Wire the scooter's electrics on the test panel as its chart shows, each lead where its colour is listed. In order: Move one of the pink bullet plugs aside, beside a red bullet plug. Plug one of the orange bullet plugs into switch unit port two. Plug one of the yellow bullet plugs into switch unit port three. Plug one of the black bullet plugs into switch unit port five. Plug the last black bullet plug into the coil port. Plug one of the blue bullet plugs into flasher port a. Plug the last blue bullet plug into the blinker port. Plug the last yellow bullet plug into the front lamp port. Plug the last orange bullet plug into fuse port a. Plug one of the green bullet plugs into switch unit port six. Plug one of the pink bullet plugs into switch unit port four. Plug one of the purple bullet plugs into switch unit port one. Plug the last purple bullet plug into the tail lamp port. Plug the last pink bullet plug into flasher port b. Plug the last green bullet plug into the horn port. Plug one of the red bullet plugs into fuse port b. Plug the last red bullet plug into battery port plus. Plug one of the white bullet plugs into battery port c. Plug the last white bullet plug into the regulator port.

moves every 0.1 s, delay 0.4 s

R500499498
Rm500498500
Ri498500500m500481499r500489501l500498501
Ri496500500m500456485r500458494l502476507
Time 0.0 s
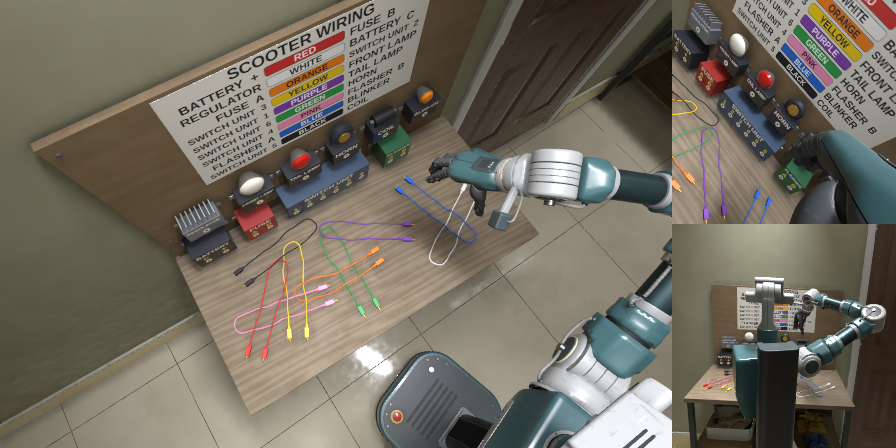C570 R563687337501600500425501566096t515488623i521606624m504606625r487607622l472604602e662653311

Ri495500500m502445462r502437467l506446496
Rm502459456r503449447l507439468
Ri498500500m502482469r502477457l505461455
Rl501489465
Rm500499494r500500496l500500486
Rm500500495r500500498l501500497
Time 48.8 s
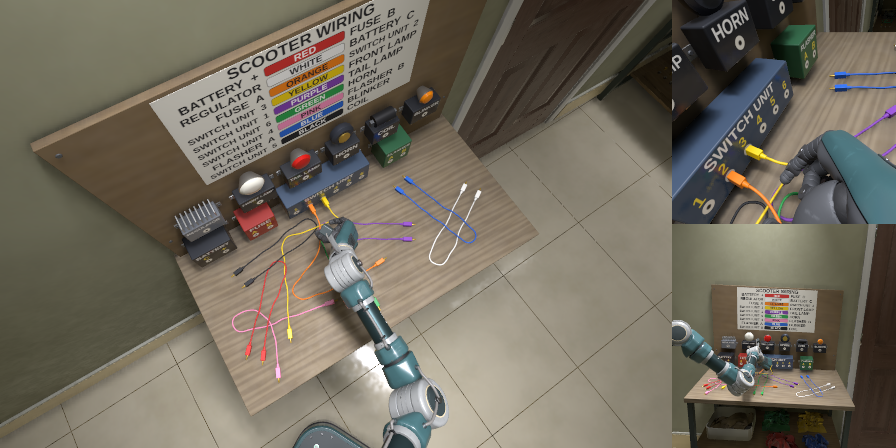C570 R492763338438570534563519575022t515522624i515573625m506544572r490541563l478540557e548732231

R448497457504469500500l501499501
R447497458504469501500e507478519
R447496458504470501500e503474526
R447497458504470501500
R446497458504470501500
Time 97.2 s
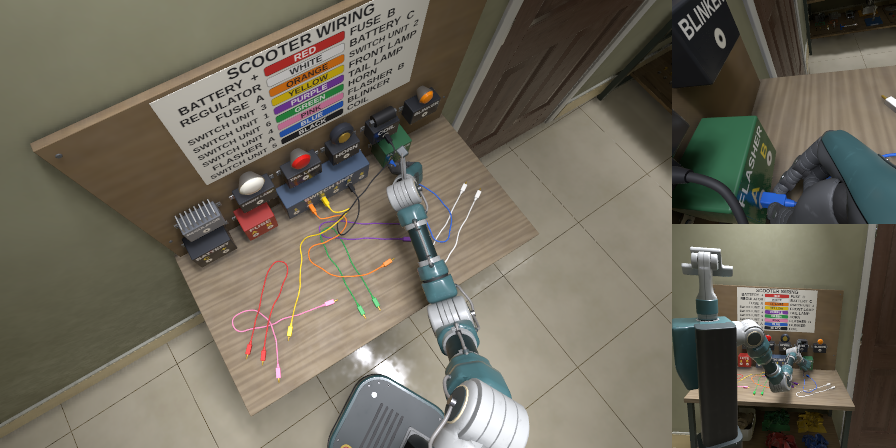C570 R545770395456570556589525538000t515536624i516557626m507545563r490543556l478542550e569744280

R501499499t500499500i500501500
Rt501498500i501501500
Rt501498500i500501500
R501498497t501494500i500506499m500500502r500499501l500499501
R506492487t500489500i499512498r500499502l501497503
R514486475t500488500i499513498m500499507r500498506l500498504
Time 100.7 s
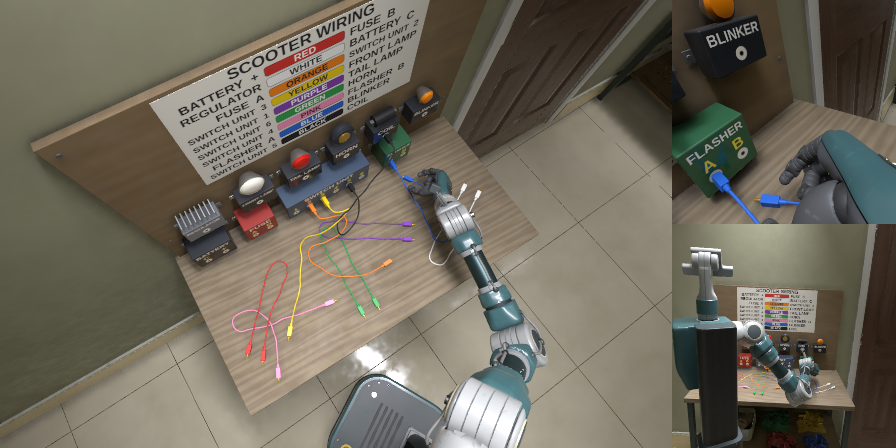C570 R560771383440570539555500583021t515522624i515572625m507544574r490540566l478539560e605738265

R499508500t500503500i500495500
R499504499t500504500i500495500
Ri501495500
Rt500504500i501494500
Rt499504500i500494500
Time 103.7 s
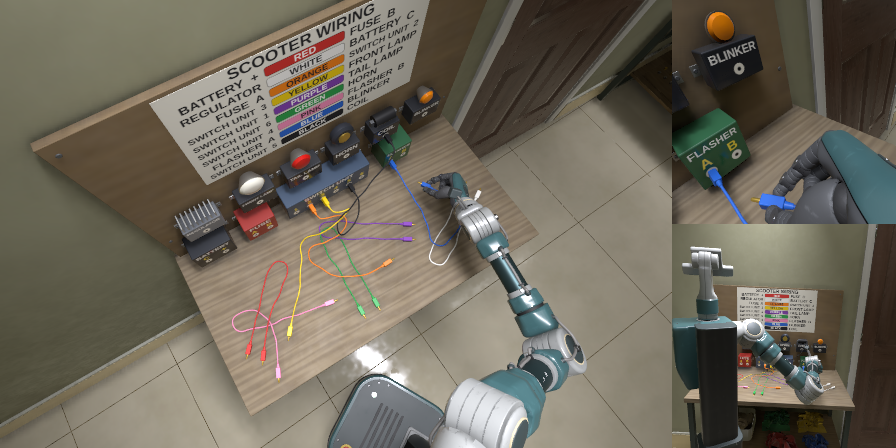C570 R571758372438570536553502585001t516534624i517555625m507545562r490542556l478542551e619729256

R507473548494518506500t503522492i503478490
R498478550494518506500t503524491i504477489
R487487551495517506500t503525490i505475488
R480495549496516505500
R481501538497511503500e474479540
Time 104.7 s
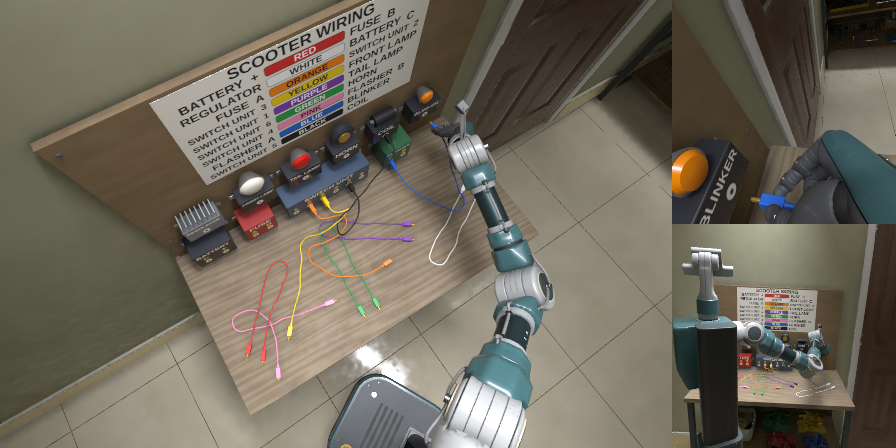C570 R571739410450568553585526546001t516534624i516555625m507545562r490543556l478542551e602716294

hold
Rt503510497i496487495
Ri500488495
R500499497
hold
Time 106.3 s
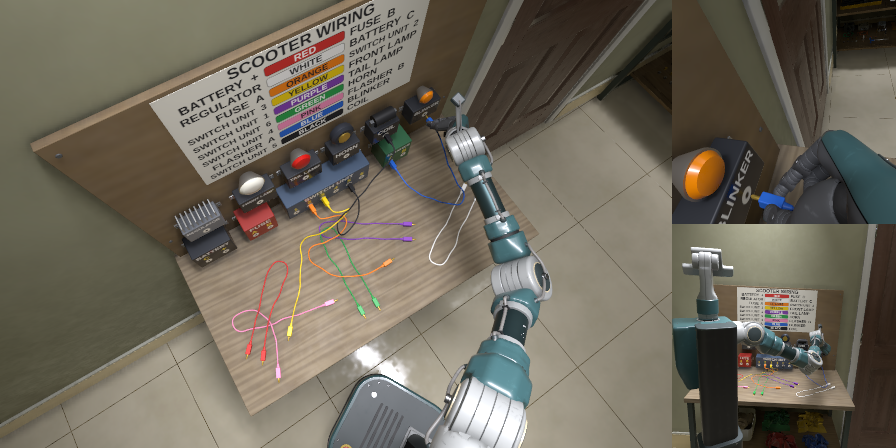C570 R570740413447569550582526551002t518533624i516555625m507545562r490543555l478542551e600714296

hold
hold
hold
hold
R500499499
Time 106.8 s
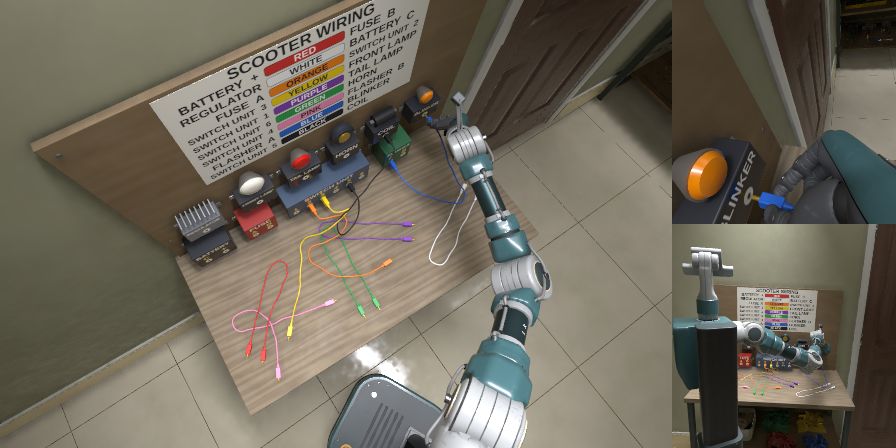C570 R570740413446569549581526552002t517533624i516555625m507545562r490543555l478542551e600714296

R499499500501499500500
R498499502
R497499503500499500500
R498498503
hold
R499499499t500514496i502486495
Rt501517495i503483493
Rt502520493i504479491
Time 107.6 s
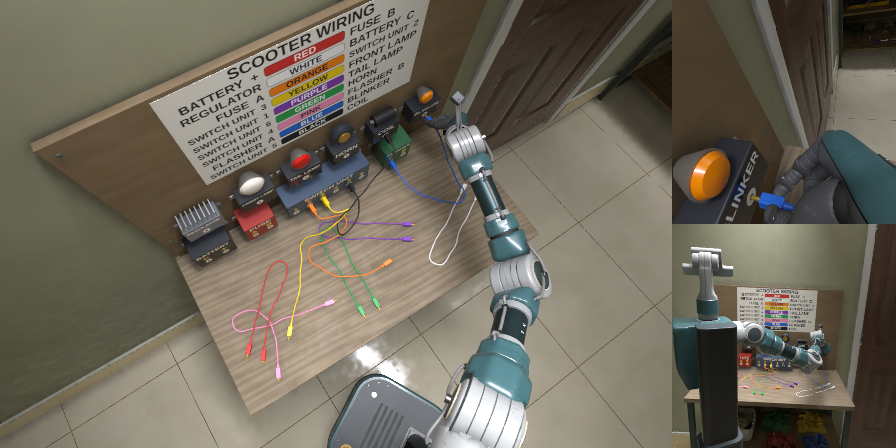C570 R569740414446568549581526553002t517533624i516555625m507545562r490543555l478542551e599713297

R496499501500501500500t502522492i504476489
R494499502500503500500t503524490i505474487
R492499504499505499500
R491498504499505499500
hold
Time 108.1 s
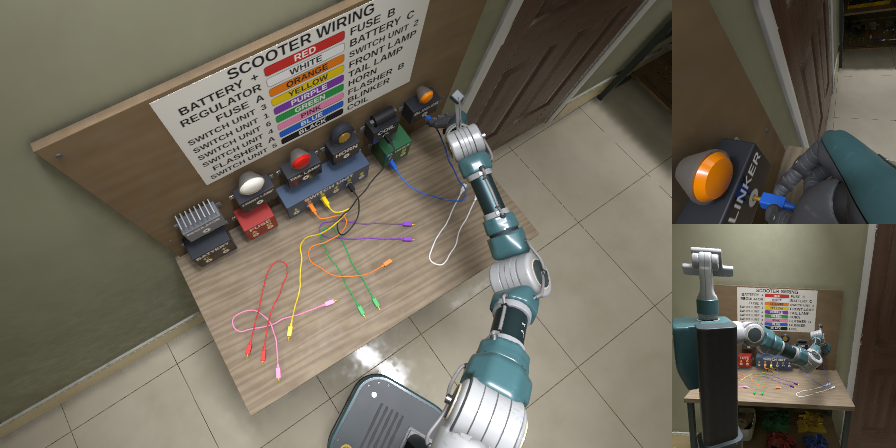C570 R569740414446568549581526553001t516534624i516555626m507545562r490543555l478542551e599713298

R495500502500502500500
hold
hold
R494499502
R493499503500501500500
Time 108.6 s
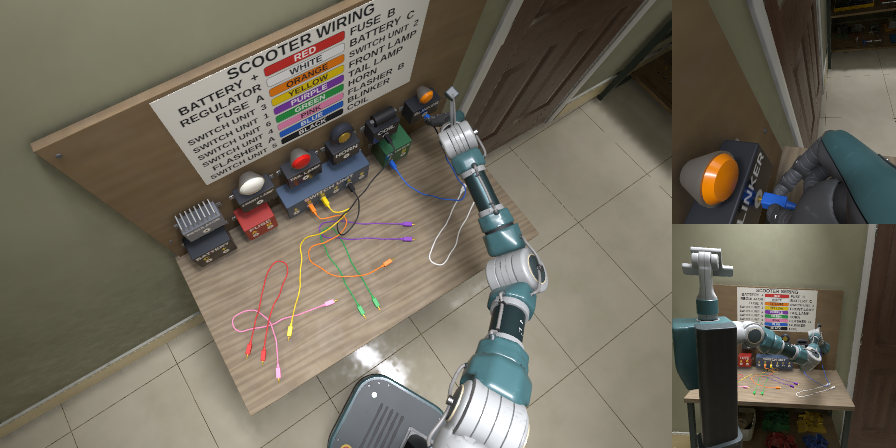C570 R568740415450570552585526546000t515535623i516555626m507545562r490543555l478542551e597711300

R492499503500502500500
R491499504500503500500
R491499504500502500500
Rt503523491
hold
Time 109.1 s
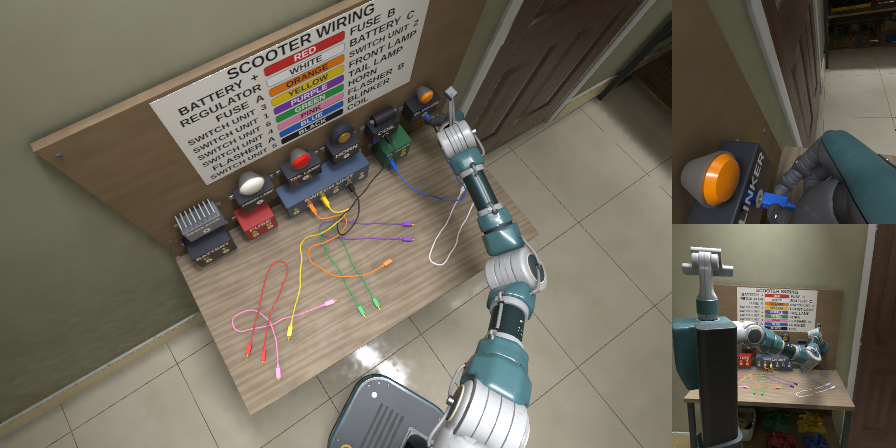C570 R568740416452570552586526545000t515535623i516556626m507545562r490543555l478542551e596711301

hold
R497499500500500500500t503517494i504479491
R500499499t501506498i501492497
R500499499t500499500i500501500
Rt500499500i500501500
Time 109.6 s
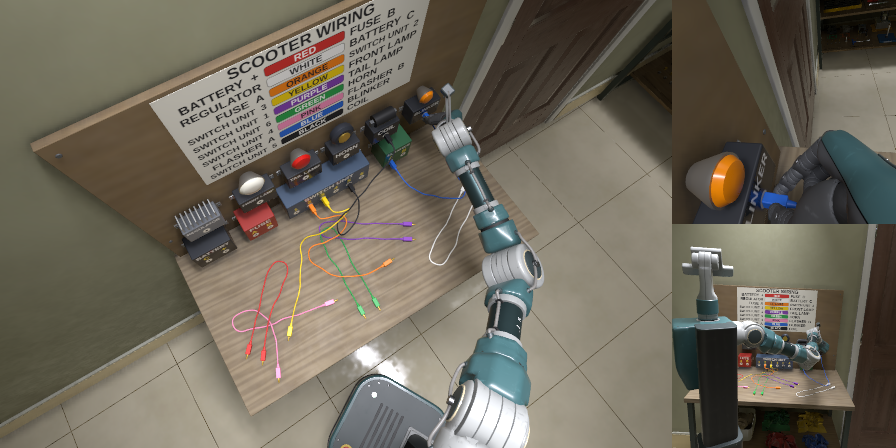C570 R567739416453571553587526542000t514536623i516556626m507545562r490543555l478542551e595710301

Rt500498500i500501500
R500499497t500497500i500501500
R507498486t500494500i499506499m500500502r500499502l500499501e511503492
R515496472t500488501i499513499r500497503e521510482
R524494457t501489501i500514498m500500505r500499505l501498505e528519469
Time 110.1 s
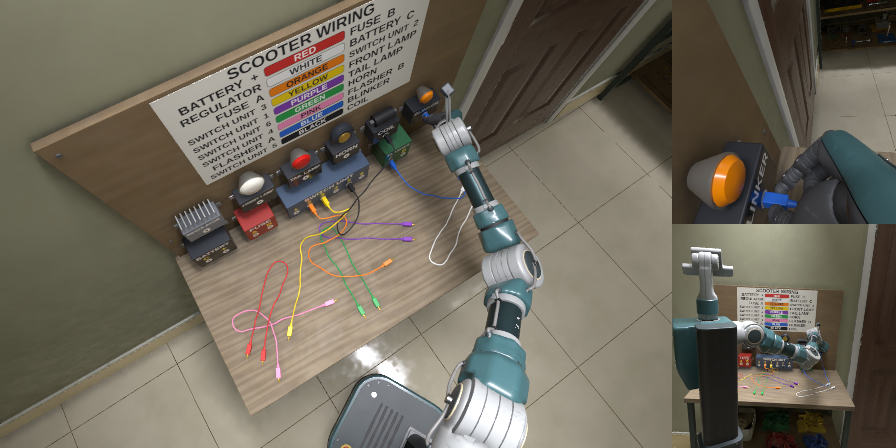C570 R567739417453571553587526542003t514534623i516560626m507545562r490543555l478542551e595710301

R529493449500498500500t501493501i500508500m499499508r500499504l501499503e530524460
R525495449501490499500i500502500m499498508r500500507l501499506e530521456
R517498454501480498500i500499501m500500505
R508501459502471498500m500500502l500499504
R502503463503467498500m500500502r500500502
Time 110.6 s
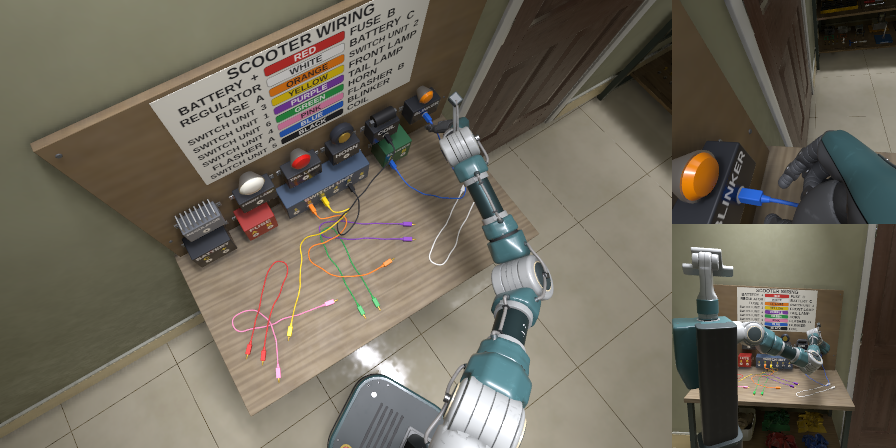C570 R575737402453571553587526543022t515522624i515574625m507544568r490541560l478540554e606717289

R496505466504465498500i500499500
R492506467504464498500
R488507468504464499500
R486508469504464500500
R484509471504464500500
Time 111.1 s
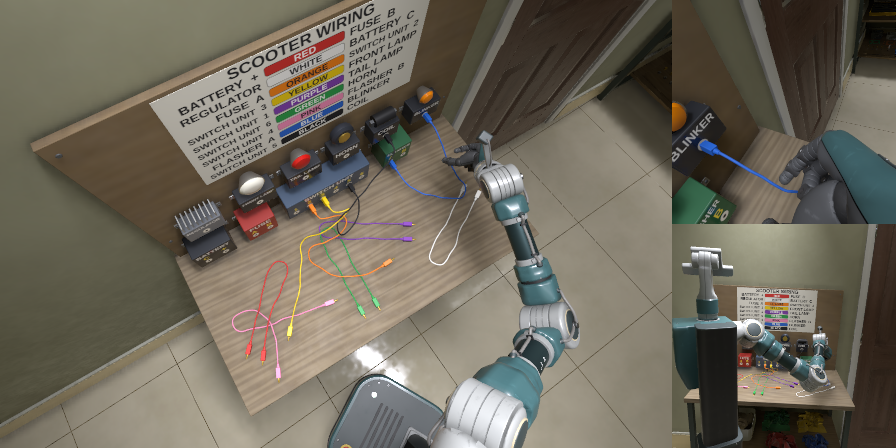C570 R579738381436571528558521579022t515521624i515573626m506543574r490540566l478539559e618722270

R482510471503464500500
R480511472503464501500
R478511472503464501500
R477511473503464502500
R477511473503464502500
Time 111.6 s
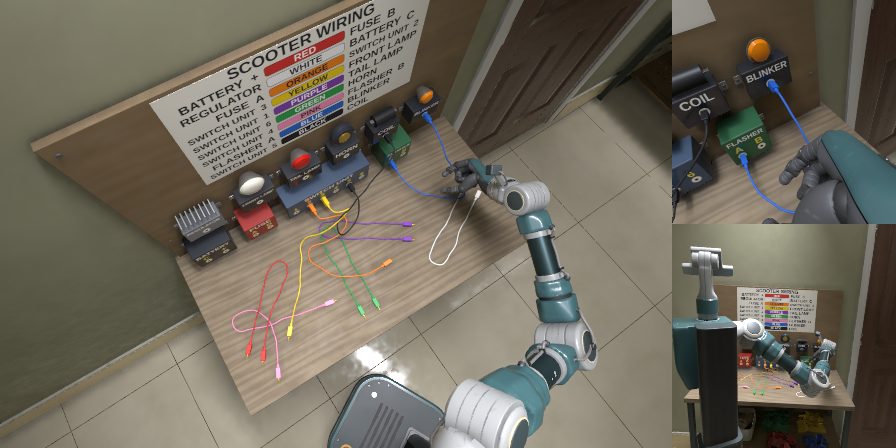C570 R572743364431571490501515599021t515521624i515573626m506543574r490540566l478539559e622722264

R477511473503464502500
R476511473503464502500
R476510473502464503500
R476511472502465503500
R476511472501465503500e484493527
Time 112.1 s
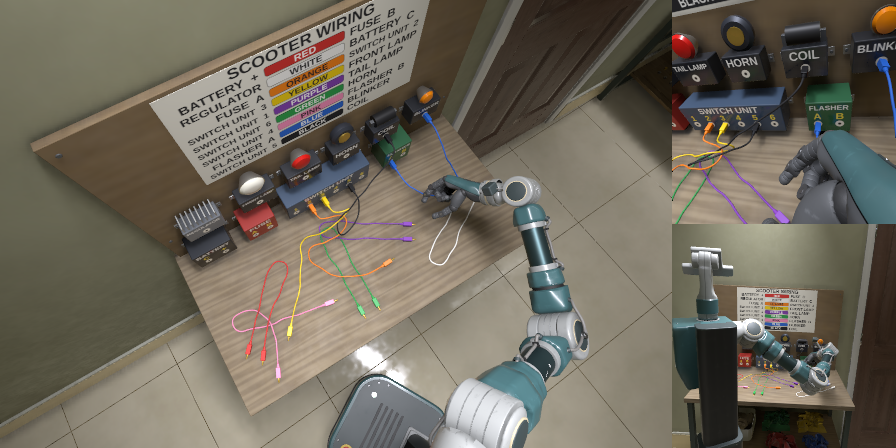C570 R563748350444570457447510584021t515521624i515573626m506543574r490540566l478539559e617722272

R475511471501465503500
R475510470501466503500
R475510469500470503500
R479507473500482502500
R485504478500493500500
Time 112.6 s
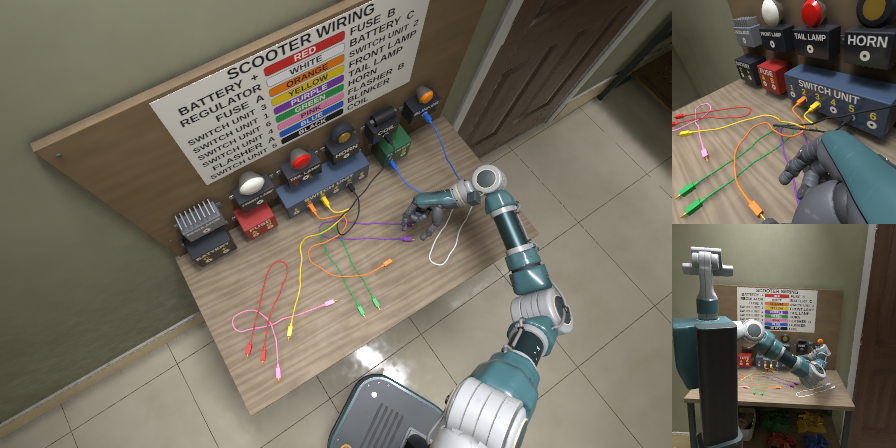C570 R552754335476570433407503537021t515521624i515573626m506543574r490540566l478539559e609720284

R493501486
R498500494
hold
hold
hold
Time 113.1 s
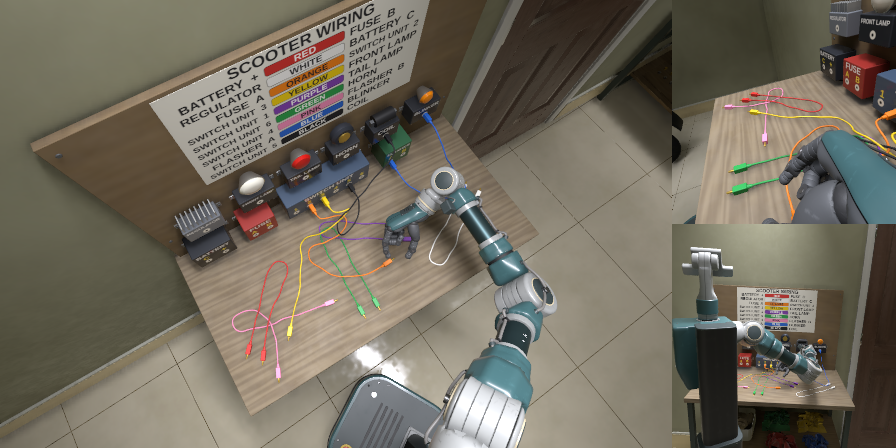C570 R542757323498570428400500503021t515521624i515573626m506543574r490540566l478539559e605722286

hold
B501503500
B506510500
B512520500
R498499497500500500500 B518531500
R497499498 B524541501
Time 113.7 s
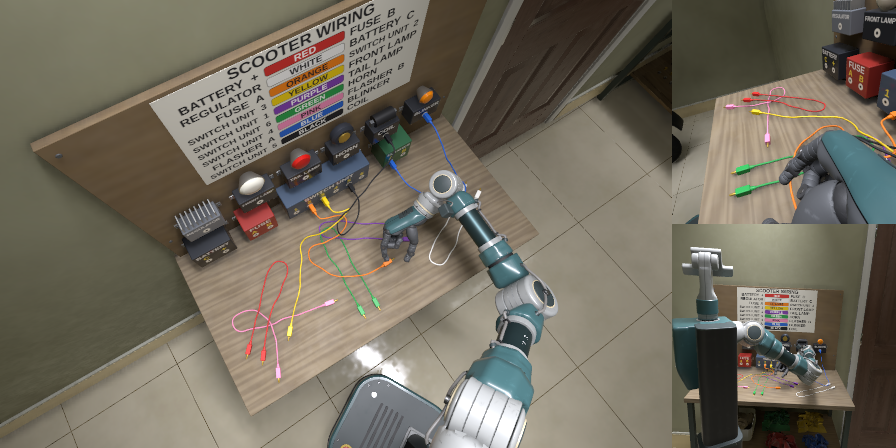C570 R542757322498570428400500504021t515521624i515573626m506543574r490540566l478539559e605722286

B529549501
B532555501
B534559500
B535560500
B534559500
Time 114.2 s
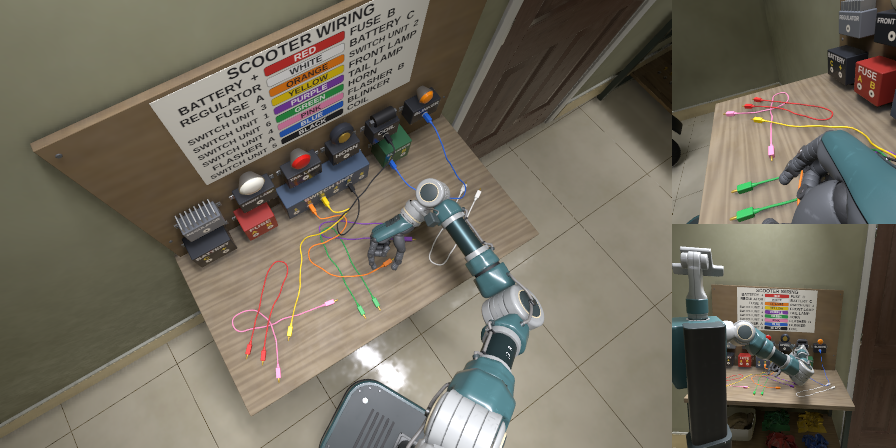C570 R529757314497569428400500504021t515521624i515573626m506543574r490540566l478539559e588722277

B532557501
B530552501
B527545500
B522537500
B516527500
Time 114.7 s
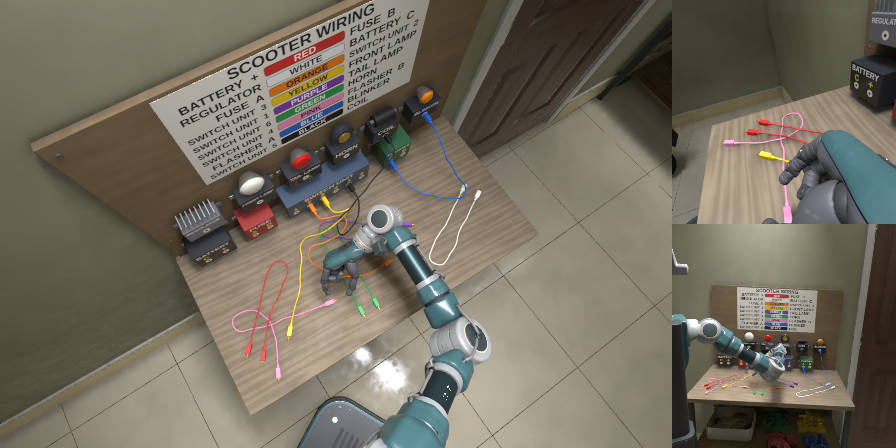C570 R498757297498569428400500503021t515521624i515573626m506543574r490540566l478539559e558722259

B509517500
hold
hold
hold
hold
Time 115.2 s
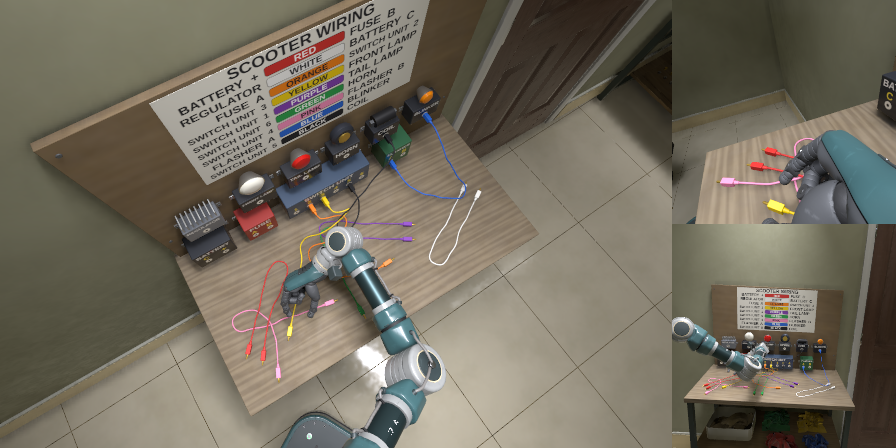C570 R478757285498569428400500503021t515521624i515573626m506543574r490540566l478539559e540722249

hold
hold
hold
hold
R497509500
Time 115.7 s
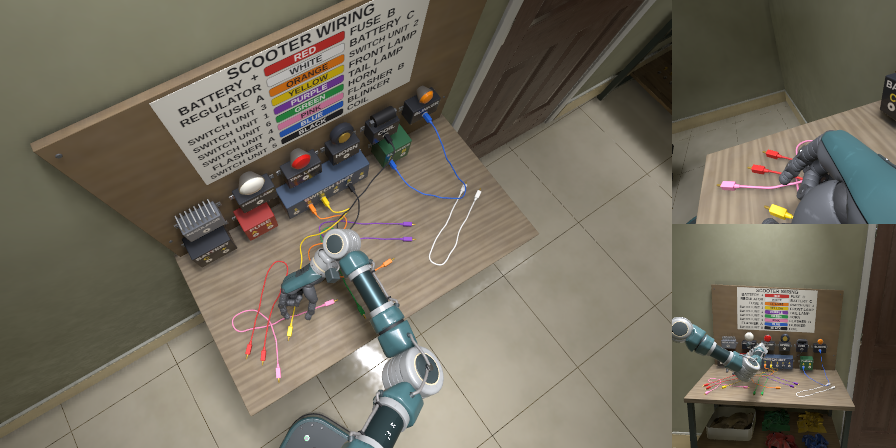C570 R478758285498569428400500503021t515521624i515573626m506543574r490540566l478539559e541722249

R494519500
R495527500
R497527500
R499518499
hold
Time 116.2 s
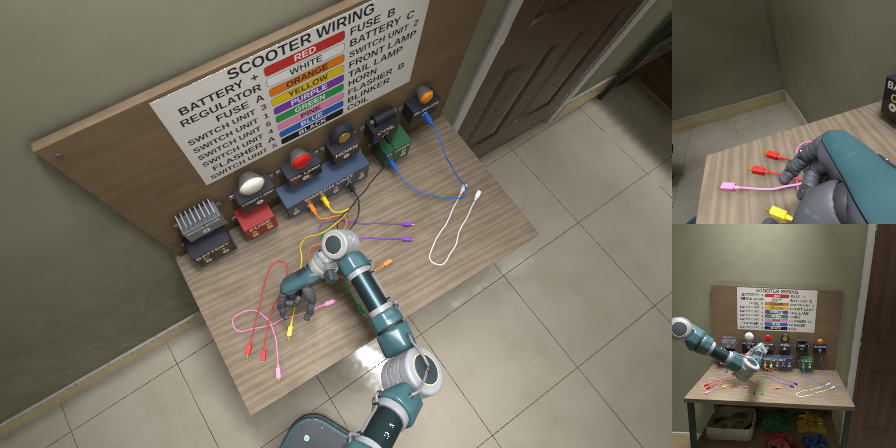C570 R477761285498569428400500503021t515521624i515573626m506543574r490540566l478539559e539723249

R500500499
hold
hold
hold
hold
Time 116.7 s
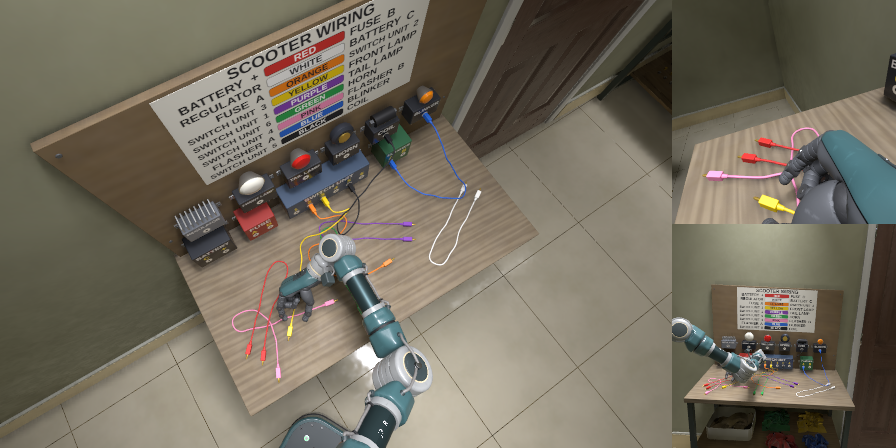C570 R476769285498569428400500503021t515521624i515573626m506543574r490540566l478539559e536725249

hold
R501499499
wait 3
R493513489501499501500t500505500i500494500
R487525481
R488527482t500505500i500494500
R493519491t500504500i500494500
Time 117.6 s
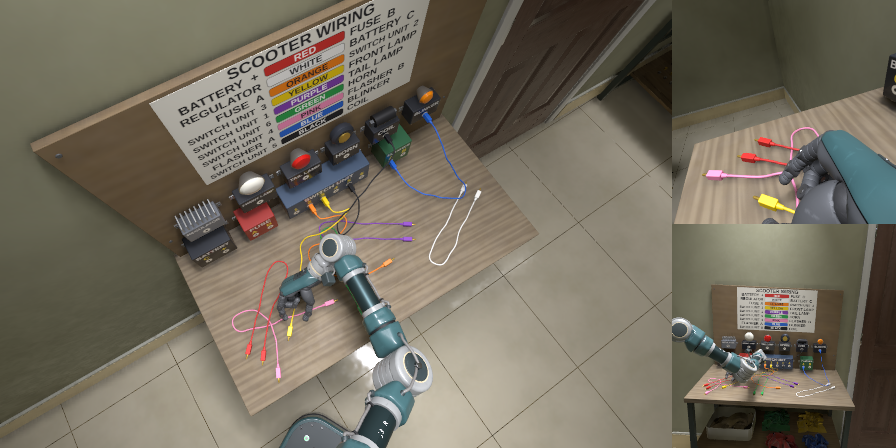C570 R476769285498569428400500503021t515521624i515573626m506543574r490540566l478539559e536725249

R497513496501500500500t500504500i500494500
R499510498t500504500i500493500
Rt500504500i501493500
R500501499t500504500i501493500
Rt499505500i501493500
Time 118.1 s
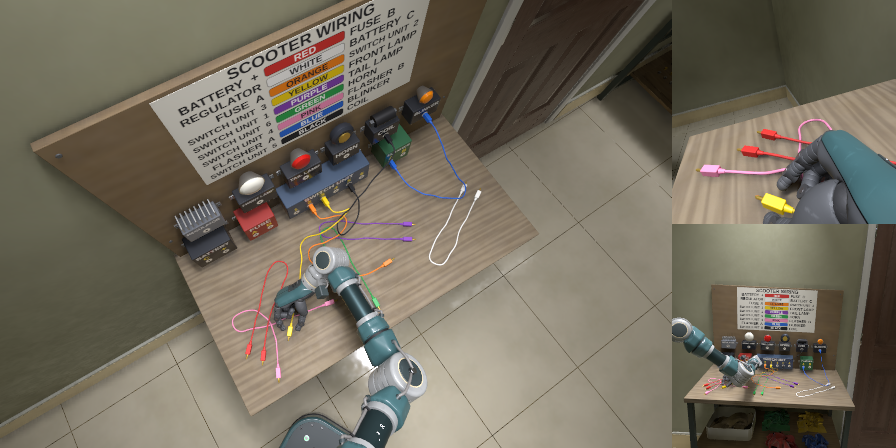C570 R472780280498570429400500502009t515529624i515563626m506543574r490540566l478539559e534730246

Rt498506499i500493499
Rt499506498i501493497
Rt500516494i503484493m500500498r500500497l501501498
Rt501526490i505476488m500500497
Rt501528489i505474487m500500497r500500497l501501497
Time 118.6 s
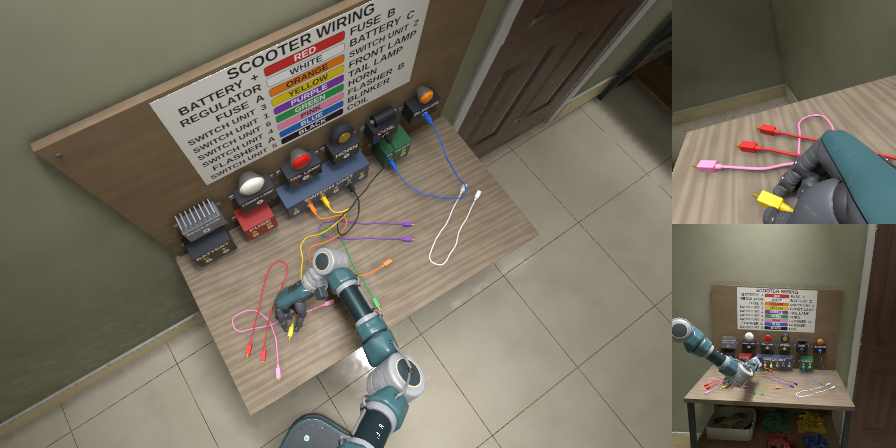C570 R472781280498570429400500502003t517532625i516556627m506543574r490540566l478539559e533730246

Rm500500497r500500497
Rm500500497r500500497l500500498
R500497498i505474487m500500497r500500497l500500498
R500492498m500500497r500500497l500500498
R500486499t502523491i505477489m500500497l500501498
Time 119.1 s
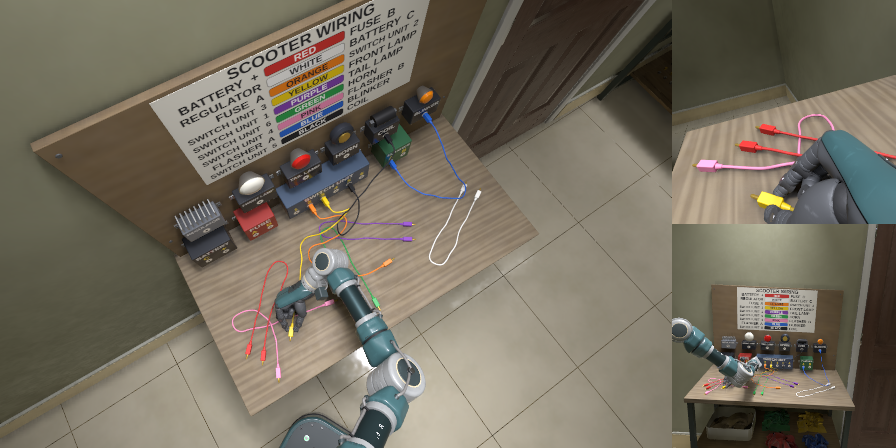C570 R472781280498570429400500502000t517533624i516554625m506543571r490540563l479540556e534731246

R501482499t502515495i503484494m500500497r500501497l500501498
R501487499t502512496i502488495m500500497l500501498
Ri502487495m500500497r500501498l500501498
Rm500501498r500501499
hold
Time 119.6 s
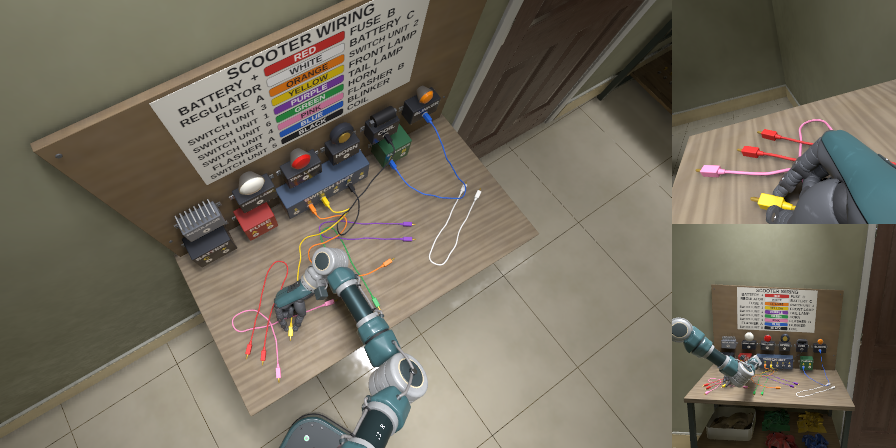C570 R472775280498570429400500502001t515534624i517555626m506544566r490541558l478541553e535729246

R500498498
R501489498500504500500t503512496r499501499
R501480499500511499500
R502474501499520498500
R503472505499528497500
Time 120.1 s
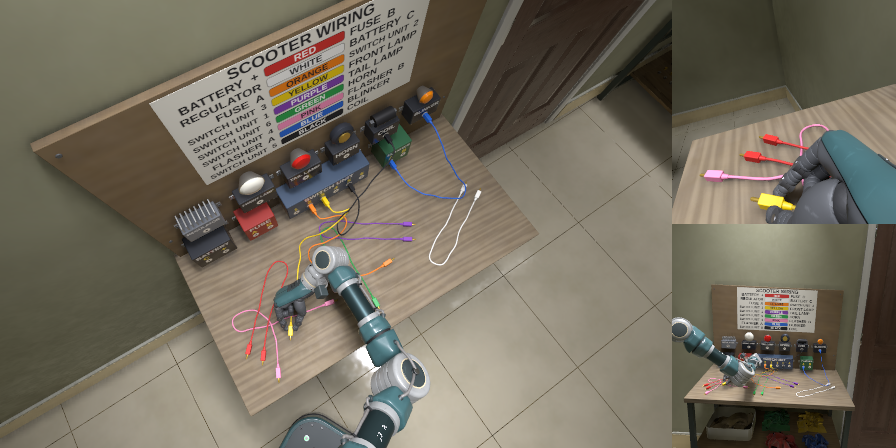C570 R472775280498570429400500502001t515533624i516555626m506545563r490542557l478542551e536729246

R503473512498532497500e524498475
R502476518498533498500t502514496i503486495
R500480522498532498500t502516495i503483493
R499482524498533498500t502519494i503480492
R499484524497533498500t502516495i502483493m500501499
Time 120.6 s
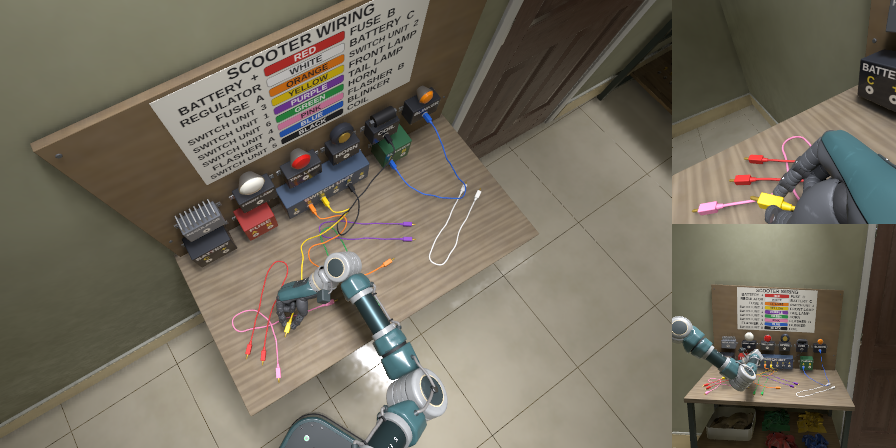C570 R472762284472570434410504543001t516533624i516555626m506545563r490543556l478542551e546728236

R499485524497533498500t503519494i503481492
R499485525497532498500t503521492i503478490
R498486525497533499500t504524491i504475488
R497487525496533500500t504526490i503473486
R497487524496533500500
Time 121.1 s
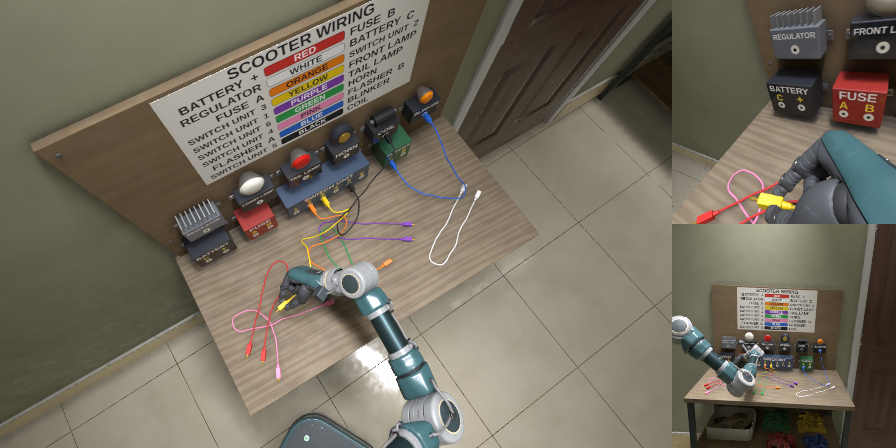C570 R471754296444569454444509582001t516534624i517555626m506545562r490543556l478542551e552729227

R497487524496533500500
R496488525496533500500t504526489
R496489525496533500500
R495488526497533501500
R495488525497534501500
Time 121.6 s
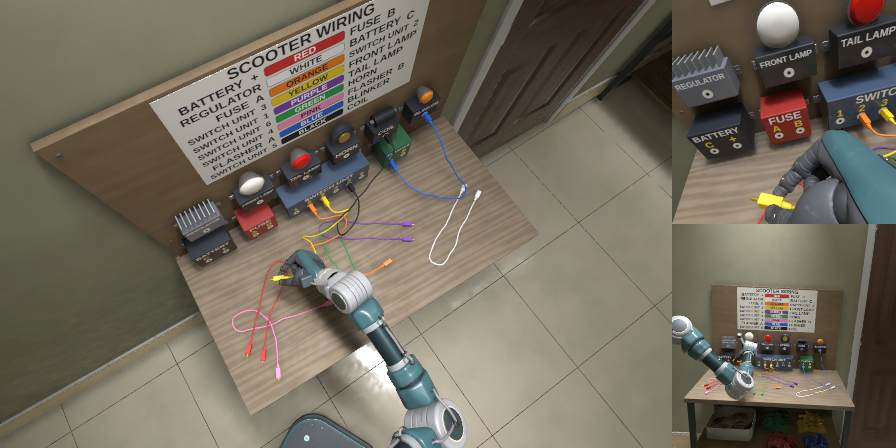C570 R469746312427568491503516599001t516534624i516554626m506546562r490543556l478542551e551730225

R494489526497534502500
R494489526497533502500
R493491526497533502500
R491492527497532502500
R488495528497529502500
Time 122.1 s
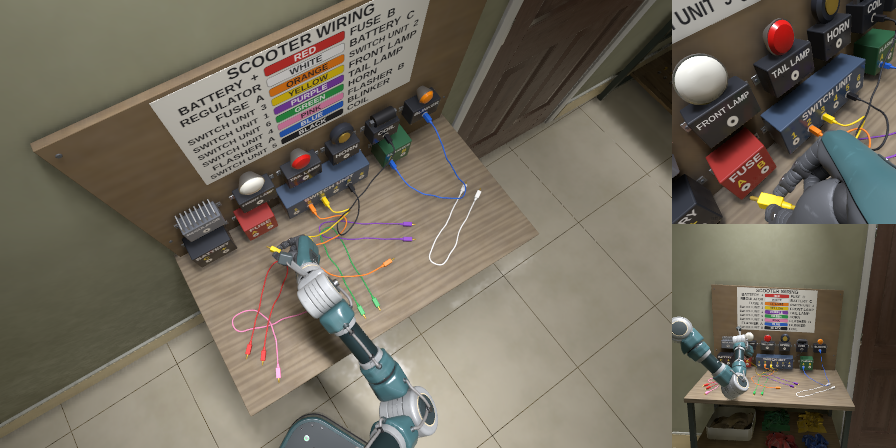C570 R467741327432567529556522580001t516534624i516555626m506546562r490543556l478542551e536738232

R487499526498519501500
R488502522t504519493i504480491
R493502512t503516495i503483493
R498500503t503518494i504481492
Rt501511496i502487495
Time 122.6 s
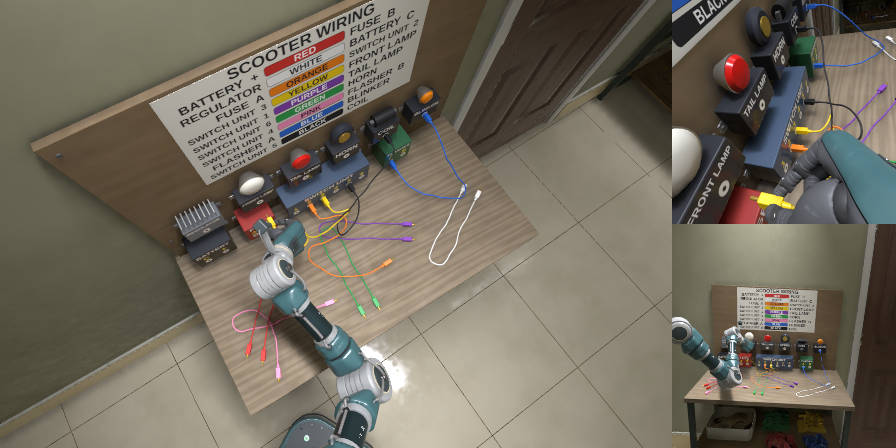C570 R462738341448567554584526548001t516534624i516555626m506546562r490543556l478542551e514739246

Rt501512496
hold
hold
R498501502501496501500
R496501505502492501500
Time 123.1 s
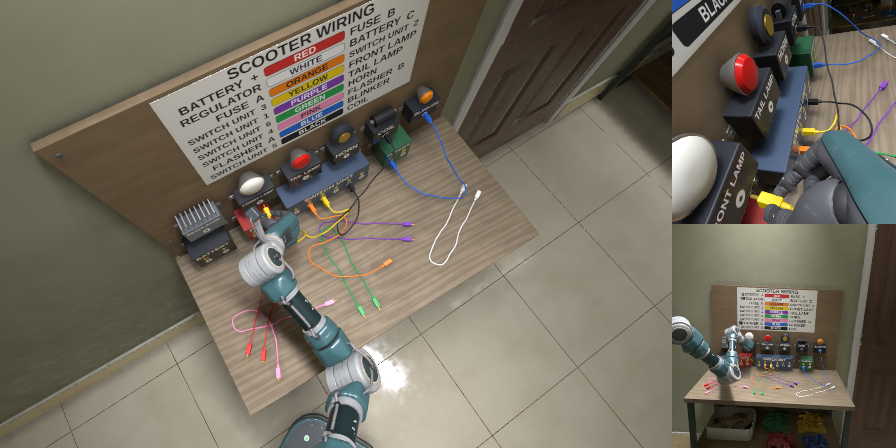C570 R461739344449567554584526547002t517533624i516555626m506546562r490543556l478542551e511738249

Re507496501
hold
hold
hold
R499499500501499501500
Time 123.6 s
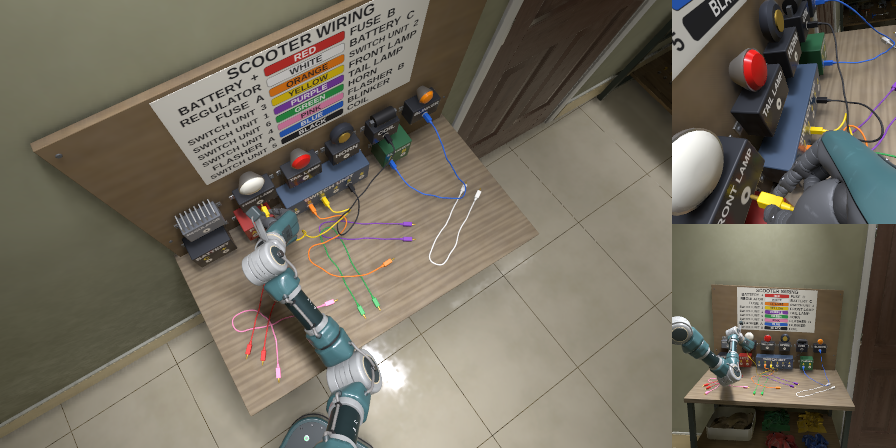C570 R460740346445566551580526553002t517533624i516555626m506546562r490543556l478542551e513738249

R499499502501498501500
R499500503
R498499504
hold
R499498501
Rt501515496i503484494
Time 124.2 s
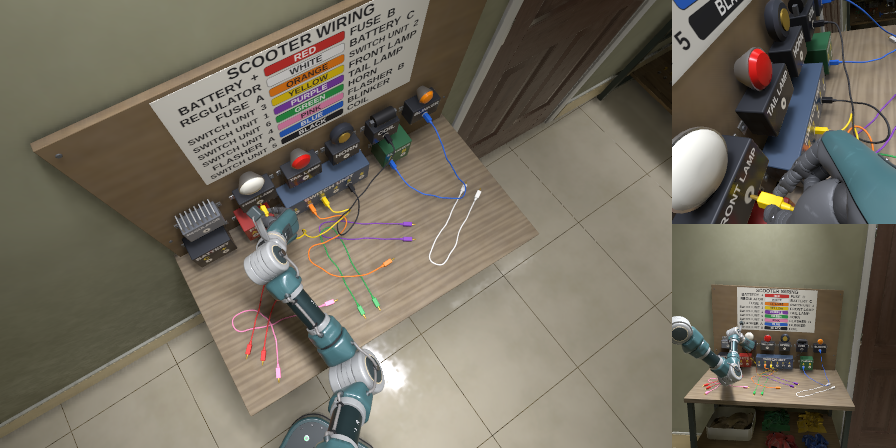C570 R459740347443565551579526555002t517533624i516555626m506546562r490543556l478542551e513737249

Rt501517494i503481492
Rt502520493i504479491
R498499500t503523491i501474487
R494499501500502500500t502526489i496474486
R493500502500504500500i503472486
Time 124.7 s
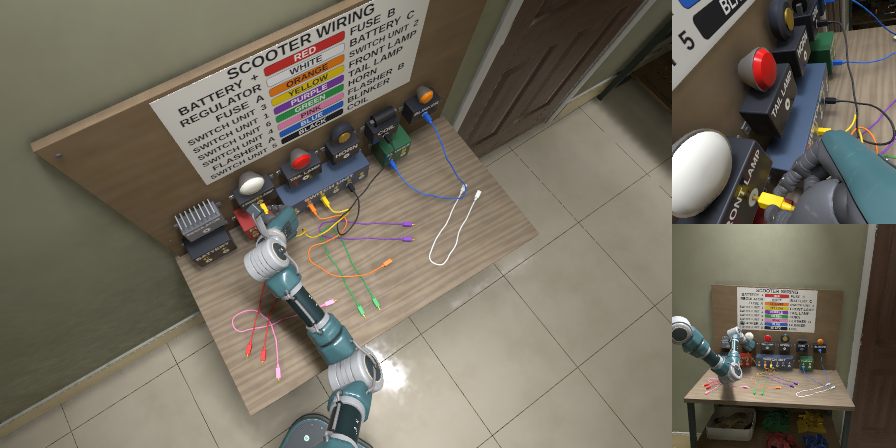C570 R459740348444565551579526555001t517534624i520555626m506546562r490543556l478542551e513737249

R492501503499505500500
R493501502499504499500
R494500501
hold
hold
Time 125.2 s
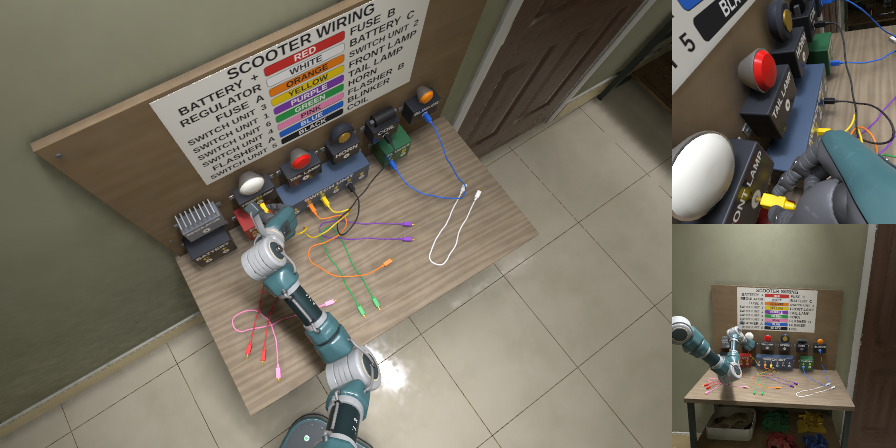C570 R458739349446565553582526552001t513535624i517555626m506546562r490543556l478542551e510737251

R495501501499501500500
R494501502
R493501502499502500500
R492501503500503500500
hold
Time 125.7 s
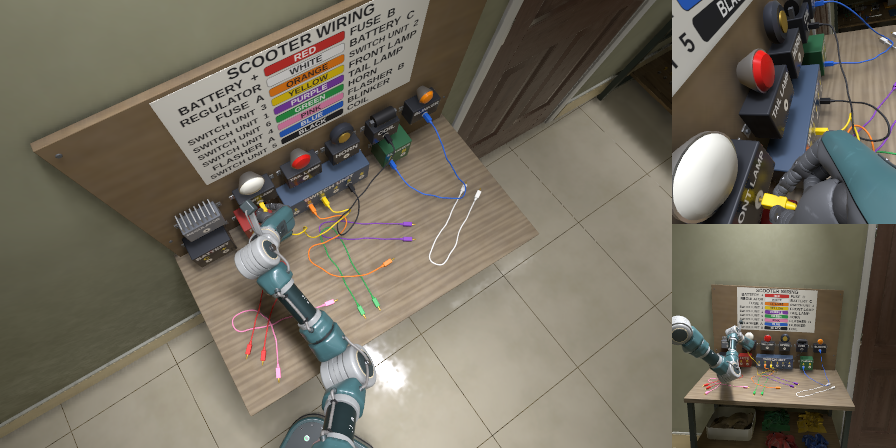C570 R457739349448566554583526549000t512535623i516555626m506546562r490543556l478542551e508736251

R493502503500501500500
hold
hold
R493502503t508526489i506469484
R492502503t508527488i506468483
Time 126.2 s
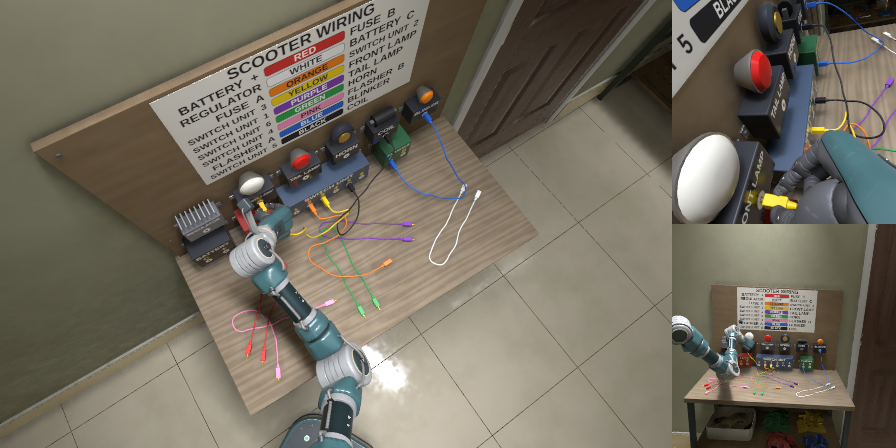C570 R457739349451567556586526544000t511536623i516556626m506546562r490543556l478542551e506736252

R492501503i507468483
R491501503
hold
hold
R496501501t505521492i505475489
